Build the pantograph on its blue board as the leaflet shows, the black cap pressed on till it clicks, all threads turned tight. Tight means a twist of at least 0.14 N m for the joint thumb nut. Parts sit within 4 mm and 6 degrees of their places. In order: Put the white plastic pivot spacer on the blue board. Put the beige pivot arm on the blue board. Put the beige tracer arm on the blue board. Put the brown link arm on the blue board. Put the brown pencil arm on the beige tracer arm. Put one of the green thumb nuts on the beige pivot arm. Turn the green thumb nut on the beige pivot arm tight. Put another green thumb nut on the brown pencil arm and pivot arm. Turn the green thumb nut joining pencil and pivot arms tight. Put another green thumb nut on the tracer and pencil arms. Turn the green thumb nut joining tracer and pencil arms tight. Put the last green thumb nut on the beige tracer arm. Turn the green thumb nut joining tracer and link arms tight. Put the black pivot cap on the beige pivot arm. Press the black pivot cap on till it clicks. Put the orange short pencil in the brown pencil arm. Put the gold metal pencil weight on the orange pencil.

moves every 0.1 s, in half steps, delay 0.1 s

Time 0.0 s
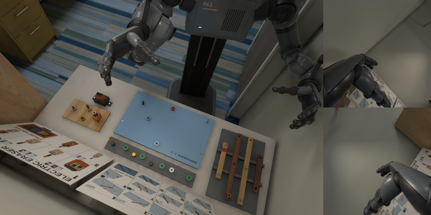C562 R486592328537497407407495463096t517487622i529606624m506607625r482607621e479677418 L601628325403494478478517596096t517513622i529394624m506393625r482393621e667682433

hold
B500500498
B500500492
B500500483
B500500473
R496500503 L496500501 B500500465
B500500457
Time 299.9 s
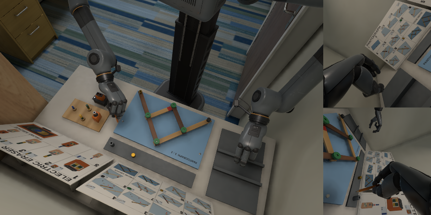C562 R461679341484582446574474438000t516537623i524554625m506545564r487542557e416618456 L578676297504588453551539577029t517476623i526430624m506430624r487460566e626569365

R546502604500474498500
R546502604502474500500t504511497r500501500
R544502604500472500500
R541502598500474500500
R538502589500478500500
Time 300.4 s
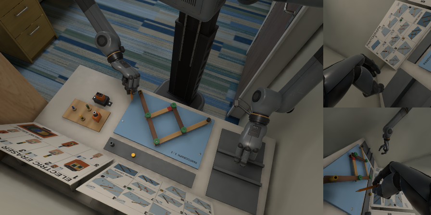C562 R473679369498582443587473458000t516537624i524554625m506545564r486543557e411612474 L578676297504588453551539577029t517476623i526430624m506430624r487460566e626569365

R530508568502482500500
R522514545502486500500
R512512524
hold
hold
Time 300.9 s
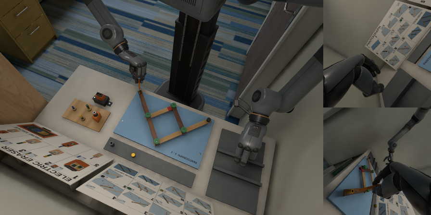C562 R480681383504583444591474468000t516537624i524554625m506545564r486543557e411609482 L578676297504588453551539577029t517476623i526430624m506430624r487460566e626569365

hold
R498504502
R497506507
R497508509
R497508509
R498506502
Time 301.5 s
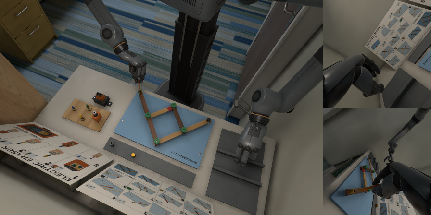C562 R479682384505583444591474468000t516537624i524554625m506545564r486543557e411609483 L578676297504588453551539577029t517476623i526430624m506430624r487460566e626569365

R501504496
R503504493
R503504493
R503502495t505511496
R501502496
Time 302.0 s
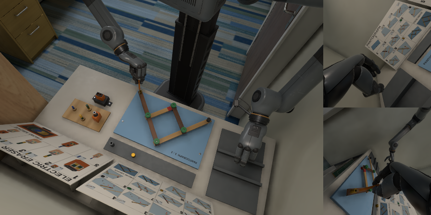C562 R480684383505583444591474468000t516537624i524554625m506545564r486543557e412611482 L578676297504588453551539577029t517476623i526430624m506430624r487460566e626568365

R501504496
R501504496
R501502496
R502502498
R500504500
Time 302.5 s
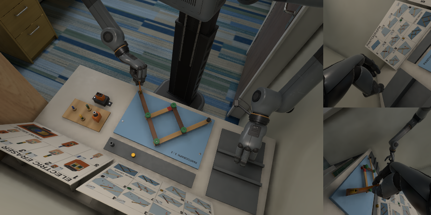C562 R480685382504583444591474468000t517537623i524554625m506545564r486543557e412612481 L578676297504588453551539577029t517476623i526430624m506430624r487460566e626568365

R498504502
R499502504
R499502504
hold
hold
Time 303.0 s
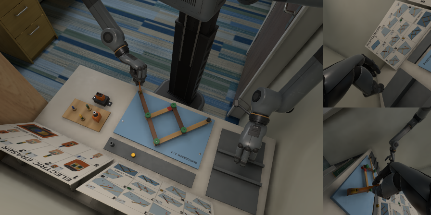C562 R480685383505583444591474468000t517537623i524554625m506545564r486543557e412612482 L578676297504588453551539577029t517476623i526430624m506430624r487460566e626569365

R500502500
R500504500
R500508502
R500510502
R500510500
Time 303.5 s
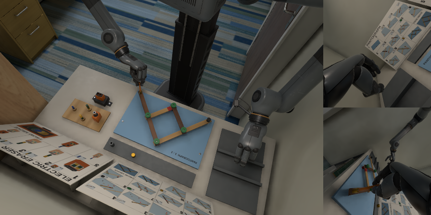C562 R480687383505583444591474468000t517537623i524554625m506545564r486543557e413613482 L578676297504588453551539577029t517476623i526430624m506430624r487460566e626569365

R498510500
R498510500
R500510500
R500512500
R500512500t503511497
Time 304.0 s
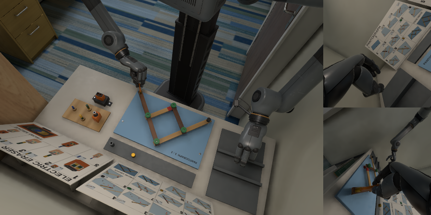C562 R480690383505583444591474468000t517537623i524554625m506545564r486543557e413615482 L578676297504588453551539577029t517476623i526430624m506430624r487460566e626569365

R500510500
R500508500500502502500
R500510500
R500510500500500500500
R500510500
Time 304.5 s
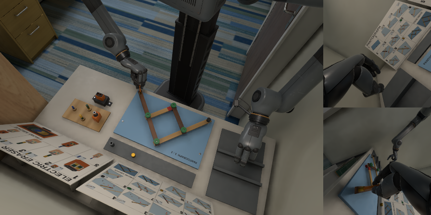C562 R480693383504583444591475468000t517537624i524554625m506545564r486543557e414617482 L578676297504588453551539577029t517476623i526430624m506430624r487460566e626568365

R500510500
R500510500
R500510500
R500510500
R500508500
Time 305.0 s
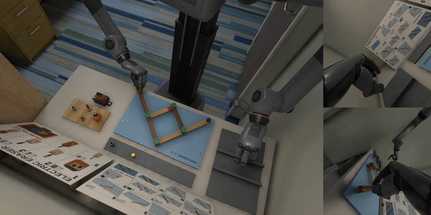C562 R480695383504583444591474468000t517537624i524554625m506545564r486543557e415619482 L578676297504588453551539577029t517476623i526430624m506430624r487460566e626568365

hold
hold
hold
hold
Rt502510497i499490496 L496498501500502500500
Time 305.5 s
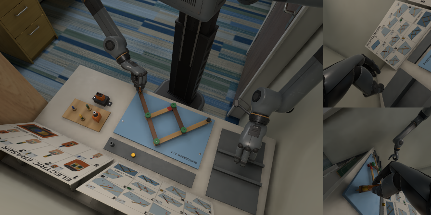C562 R480696383504583444591474468000t517537624i524554625m506545564r486543557e416620482 L578676297504588453551539577029t517476623i526430624m506430624r487460566e626569365

R498500500500498500500t501505498i499495498 L478494502502504500500
Rt501500500i500501500 L452490504506506499500t501494499i500503499m500503499
Rt501499500 L416492506512510498500t500499500i500502500m500502500
R500498500500502500500t500498500i500501500 L388498509516512497500t500497500i500501500
R500496502t500498500i500502500 L376504511518514497500t501490498i500504499m500505499r500500498
